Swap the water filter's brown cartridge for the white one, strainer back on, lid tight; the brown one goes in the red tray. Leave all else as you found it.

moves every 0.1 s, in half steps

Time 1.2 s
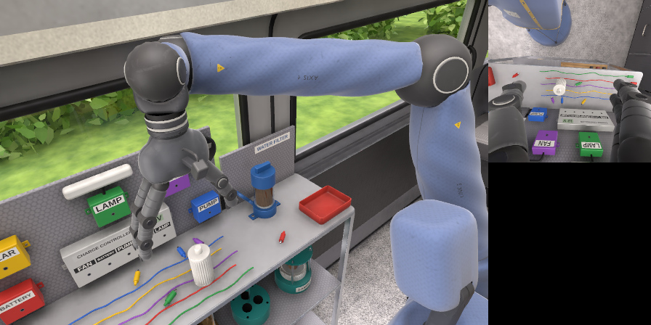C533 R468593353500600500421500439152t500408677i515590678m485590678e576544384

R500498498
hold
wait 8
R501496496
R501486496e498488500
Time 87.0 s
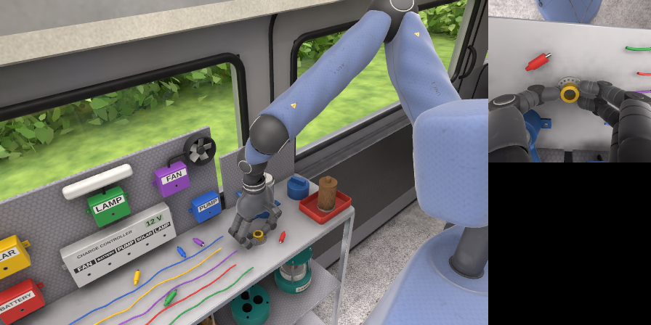C533 R496666411500600500421500439027t500474658i515524660m485524660e586533458

Rt500503500i500495500m500495500
Rt500503500i500495500m500495500
Rt500499500i500501500m500495500
Rt500501499i500499499m500499499
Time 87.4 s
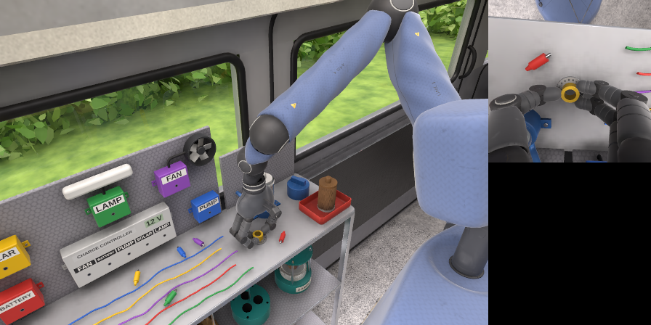C533 R496666411500600500421500439022t500475659i515520660m485519660e586533458

Rt500505497i500496498m500498498
Rt500507497i500494498m500497498
Rt500505498i500496499
Rt500505498i500495498m500496498
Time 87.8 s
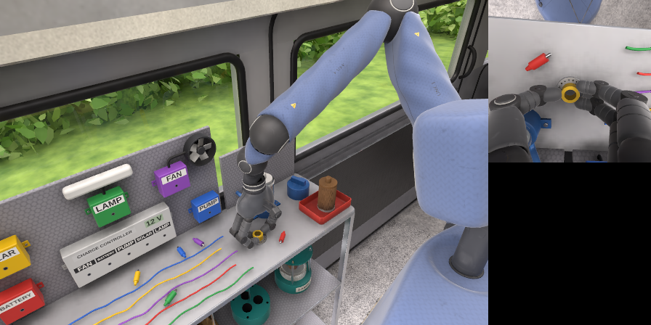C533 R496666411500600500421500439020t500476658i515520660m485519660e586533458

hold
Rt500507498i500494498m500494498
hold
hold
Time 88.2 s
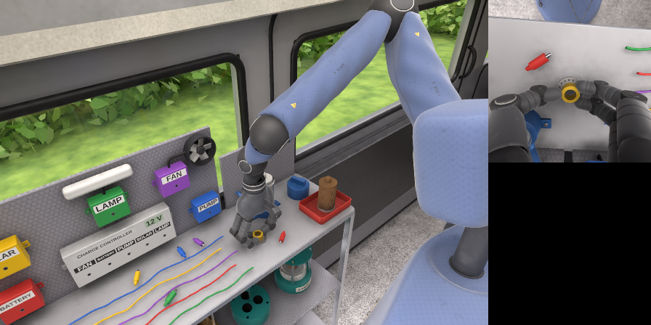C533 R496666411500600500421500439020t500477658i515520660m485519660e586533458

R500474498
R500448498
R501418496e539466475
R499400496e547458465
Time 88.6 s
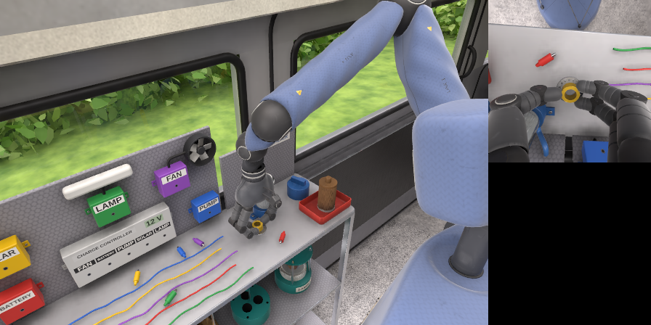C533 R497654411500600500421500439019t500477658i515520660m485519660e591529456

R499388496e549456462
R500388500t500507497i500492497m500493497e547462463
R501392514i500492496m500492496e547464465
R505404532t500509496i500491496e548472468
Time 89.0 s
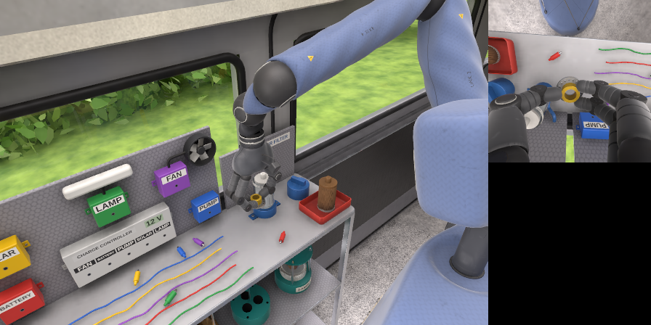C533 R497631413499600500421500439019t500477658i515519660m485518660e602520447

R512434561e546484487
R518466588e544498504
R521488600m500492496e536506512
R519498592e530508514
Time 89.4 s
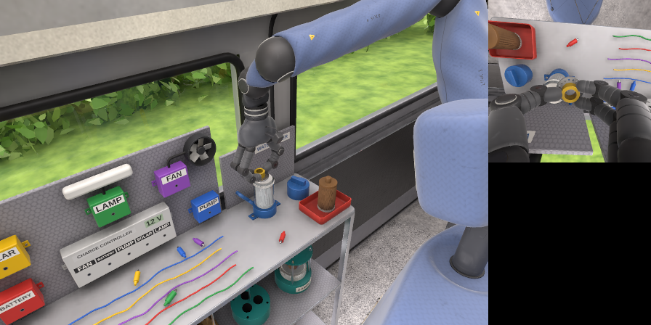C533 R501624432500600499421499439019t500477658i515519660m485518660e611518447

R514504569e519508512
R508508545e509506510
R505512523
R502512508
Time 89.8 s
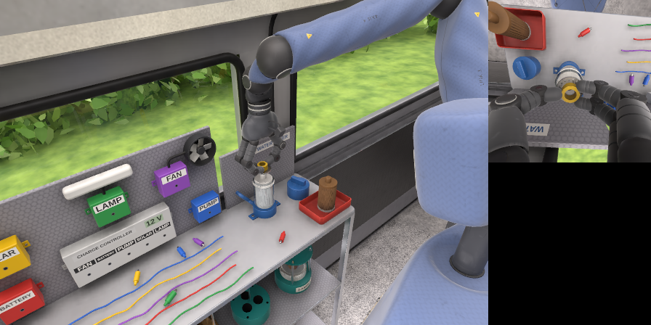C533 R503626441500600500421500439019t500477658i515519660m485518660e614520449

R500508500
R500504498
hold
hold
hold
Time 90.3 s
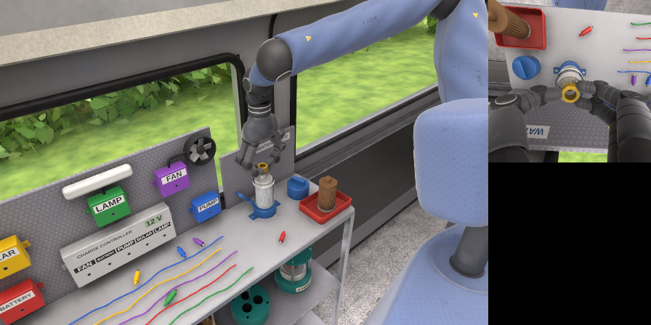C533 R503627441500600500421500439019t500477658i515519660m485518660e614520450

R500502498
R500506498
R500510498
R500512498
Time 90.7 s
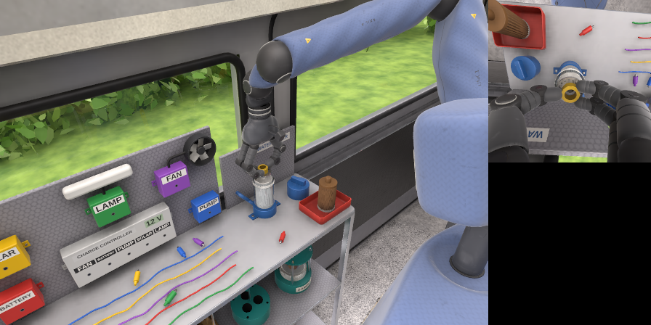C533 R503629441500600500421500439019t500477658i515519660m485518660e613521450

R500514498
R499516496
R499516496
R499516496
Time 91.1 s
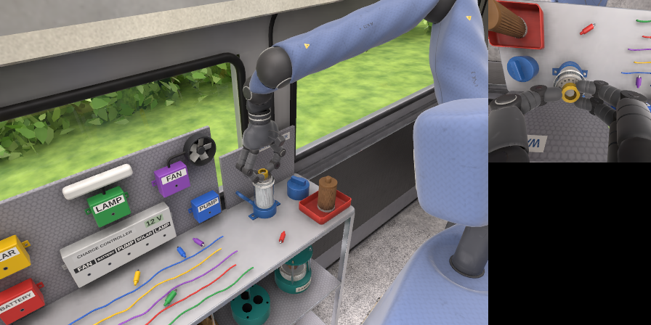C533 R503633441500600500421500439019t500477658i515519660m485518660e612522453

R500510498
hold
hold
Rt500508497i500491495
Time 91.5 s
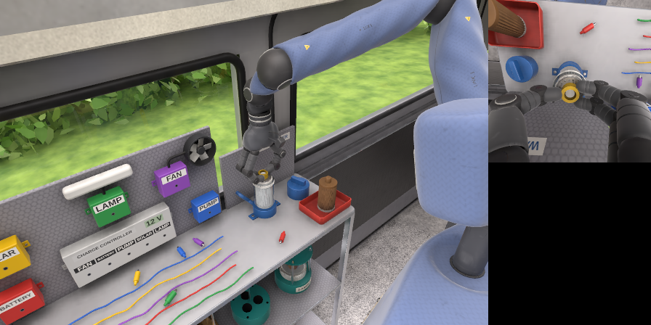C533 R503634441500600500421500439019t500477658i515519660m485518660e612523453

hold
Rt500506498i500493497m500494497
R501500496t500502499i500497499m500498499
R501498496t500499500i500501500m500501500
R499496496t500498500i500502500m500502500
R500496498t500497500i500504500m500504500
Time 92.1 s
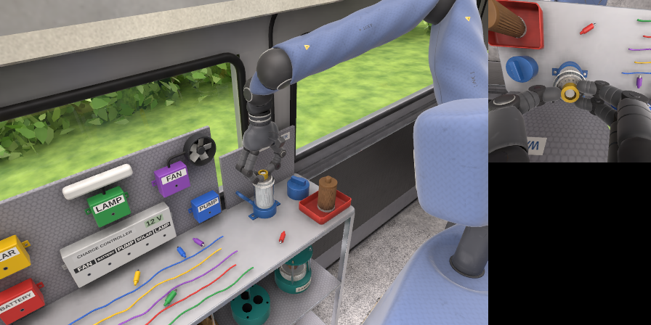C533 R503633441500600500421500439023t500475658i515521660m485520660e612523453

R500496498t500496500i500504500m500505500
R500494498t500491501i500510500m500511500e503496495
R499494496t500494500
hold
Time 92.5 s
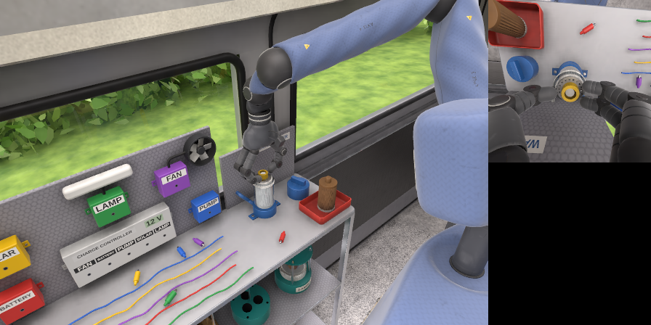C533 R503633441500600500421500439040t500467659i515530660m485530660e612522452

hold
hold
R502476498t500496503i500506505m500506505
R504454499t500492510i500514517m500515517
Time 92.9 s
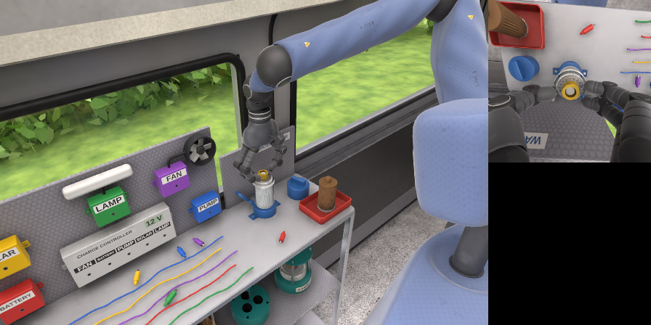C533 R503630441500600500421500439048t500465660i515535664m485535664e613522451

R515434503t500480518i500515515m500515515
R533434511m500510508e545480473
R561454523t500489507i500509504m500508504e568490484
R581484533t500495502i500506502e580506502
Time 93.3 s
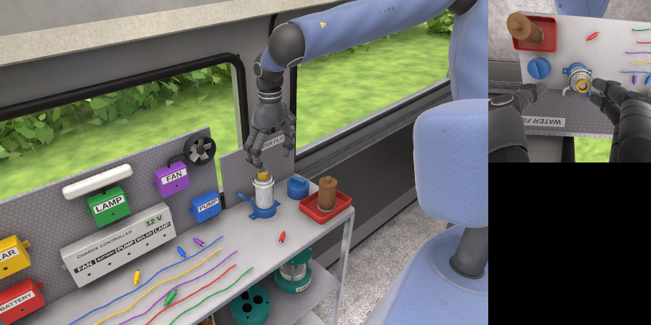C533 R512619445499600500421500439083t500446678i515551678m485551677e623518447

R586514542t500499499
R576532546t500500499e567548550
R563550549e553556562
R552562550e541550552
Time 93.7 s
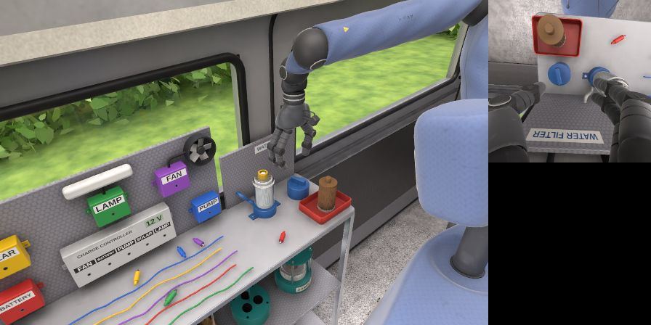C533 R528628456499600500421499439085t500445677i515553678m485553678e638527455

R537566535e525538539
R522564517e513534532
R508550506e504526526
R502536502e498518519
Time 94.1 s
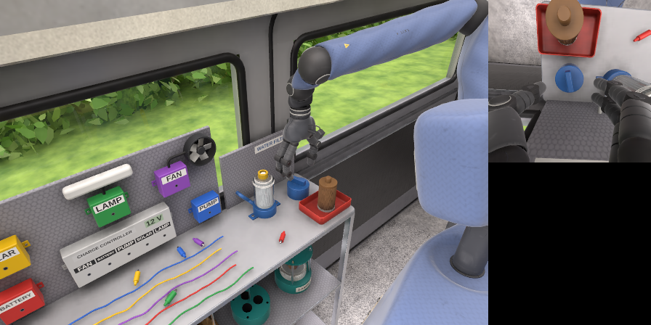C533 R532640460500600500421500439085t500445677i515553678m485553678e642533462

R500520498
R501512496
R500506498
R500504498
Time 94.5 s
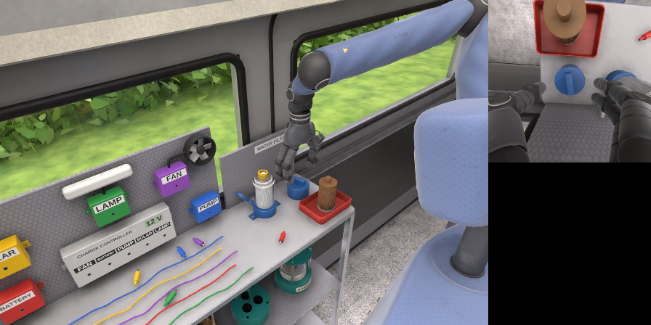C533 R532643460500600500421500439085t500445677i515553678m485553678e641535464

hold
hold
hold
R498516498t500502500i500499500m500499500
R498536500t500507500i500495500m500495500
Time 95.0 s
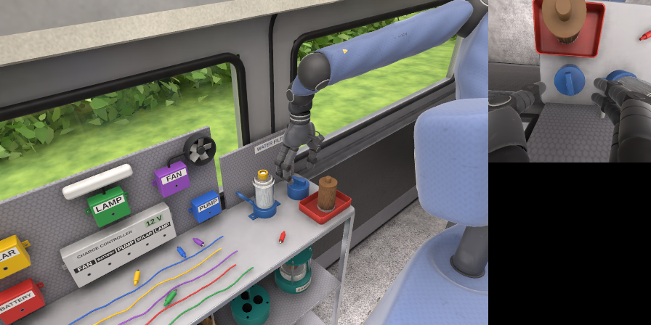C533 R532645460500600500421500439085t500446677i515553678m485553678e640536465

R498548500t500502500i500498500m500498500e491522523
R498546498t500508499i500493499m500493499e492520520
R499538496t500499500i500499500m500499500e494520520
R499530496i500501500m500501500e498518517
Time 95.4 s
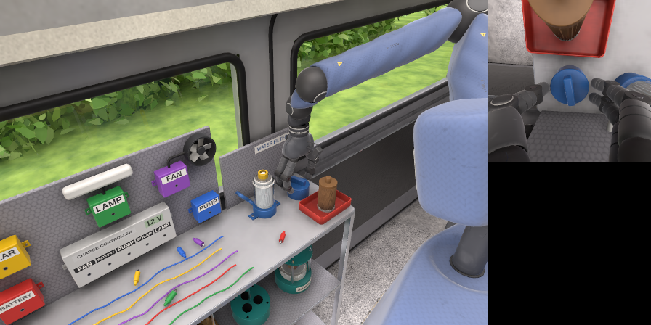C533 R532655460500600500421500439073t500452676i515547678m485548678e638539469

R502516498m500502500
R500504498
hold
hold
Rt500504499i500496499m500496499
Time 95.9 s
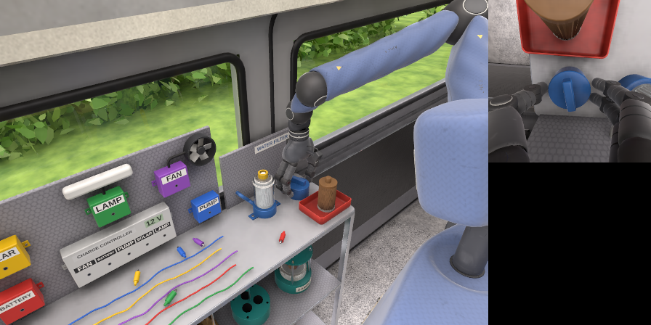C533 R531657460500600500421500439078t500449677i515550678m485550678e637540470

Rt500505497i500495497m500495497
Rt500505496i500495496m500495496
Rt500506493i500494493m500494493
Rt500502498i500496495m500495493
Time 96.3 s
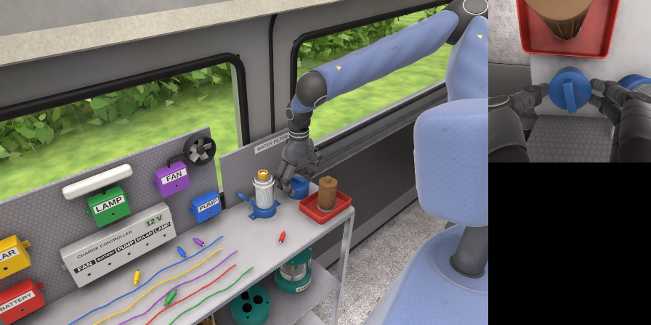C533 R531657460500600500421500439067t500454671i515544672m485543672e638540470

Rt500505500i500497501m500497501
Rt500516499i500490502m500491502
Rt500527494i500482499m500484500
Rt500528492i500478496m500479496
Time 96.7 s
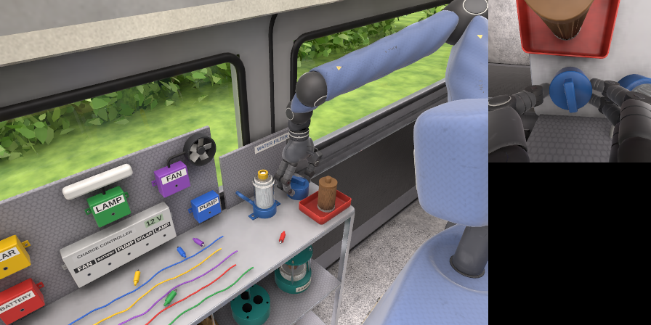C533 R532657460500600500421500439064t500457672i515544674m485543674e638540470

Ri500478494
Rm500479495
hold
Ri500479495
R500492498
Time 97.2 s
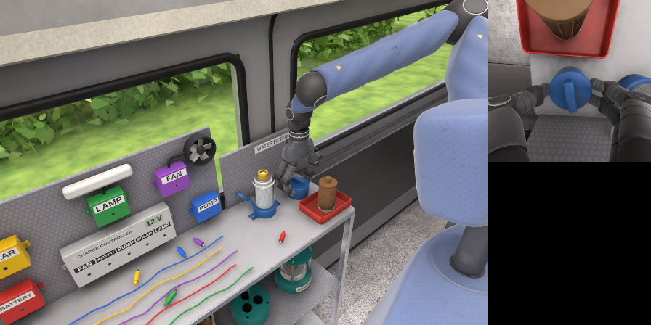C533 R532657460500600500421500439063t500457672i515543674m485542674e638540470

R500474498
R499452496500498500500
R499440496500488500500e515478478
R499438496500476500500e512474473
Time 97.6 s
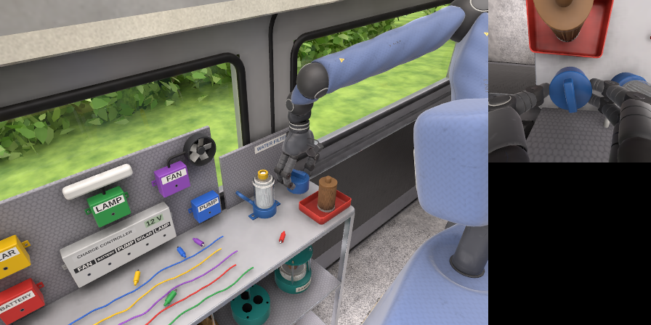C533 R532649460500600500423500436063t500457672i515543674m485542674e640537466

R497440495500468500500e508474473
R494442491500464500500e504474472
R489444486500464500500
R486444483500464500500
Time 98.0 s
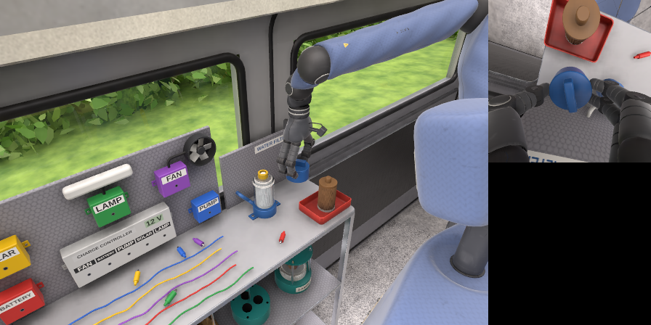C533 R530637459499600500442500419063t500457672i515543674m485542674e641531460

R481446480500462500500
R480450476500462498500
R478450474500462498500e483470469
R477450472500464500500e484470467
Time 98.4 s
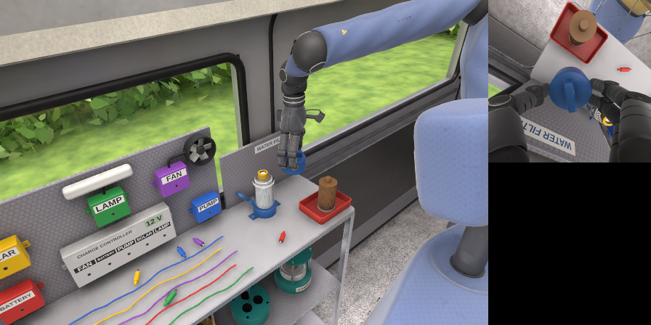C533 R526627455500600500466500406063t500457672i515543674m485542674e638525454

R475452473500464500500
R475454473500462500500
R467460473500462500500
R461468472500464502500
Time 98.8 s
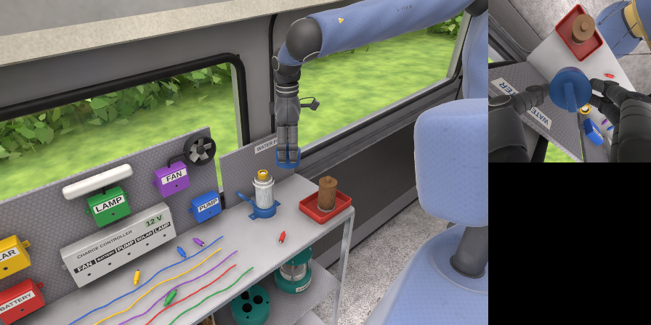C533 R521618449500600500493500400063t500457672i515543674m485542674e633519447

R455482473500464500500
R451490474500462500500e454496498
R447496473500462500500e450506514
R449498475500464502500e452506513
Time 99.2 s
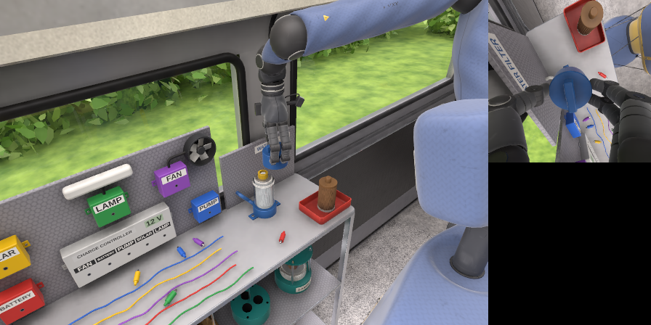C533 R511615444500600500521500402063t500457672i515543674m485542674e623518446

R456502477500468502500e460500503
R464506479500472500500
R478508486500480500500
R490510494500488502500
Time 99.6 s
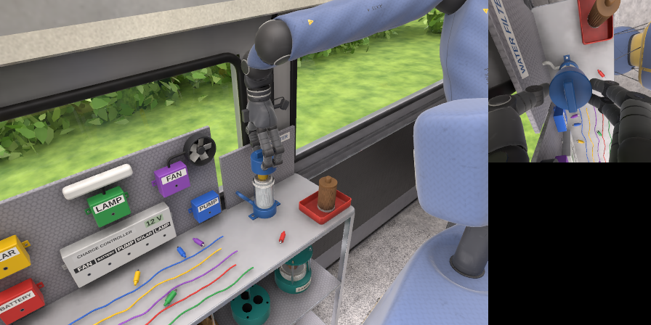C533 R503617441501600500541500409063t500457672i515543674m485542674e615517445

R499508496500494502500
hold
R499500496500498500500
hold
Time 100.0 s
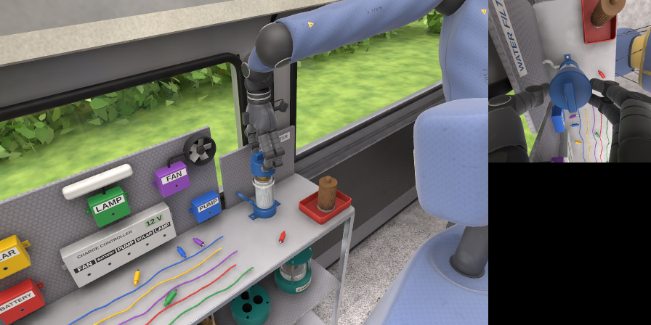C533 R503618441500600500544500410063t500457672i515543674m485542674e615518446

R500498498
hold
R500498498500498500500
R498504498500484500500
R496512499500470500500
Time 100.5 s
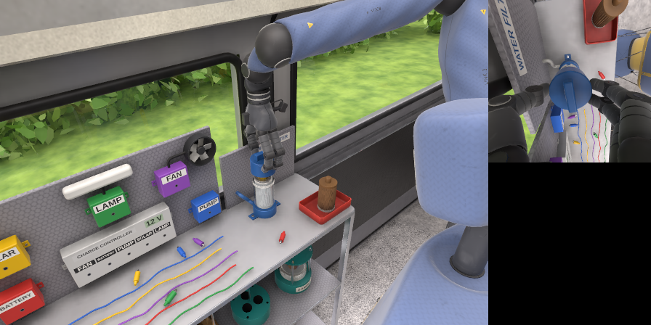C533 R503619441500600500548500412063t500457672i515543674m485542674e615518446

R498520498500462500500
R499524496500460500500e498502502
R501522496500460500500
R499518496500460500500
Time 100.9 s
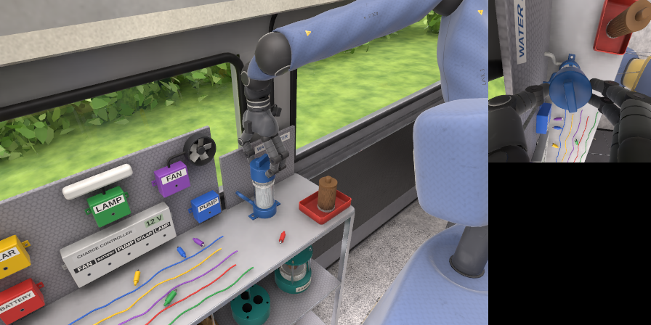C533 R502624441500600500571500429063t500457672i515543674m485542674e614518446

R499514496500460502500e496520528
R499514496500462502500e497524533
R500514498500462500500e496516519
R501512496500464500500e495506505
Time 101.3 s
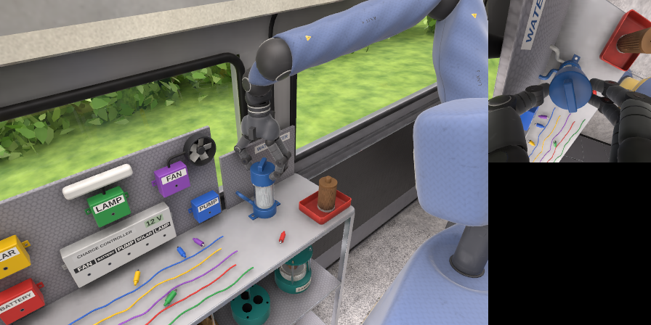C533 R502627441500600500588500453063t500457672i515543674m485542673e613521450

R499506496500476500500
hold
hold
R500506498500534500500
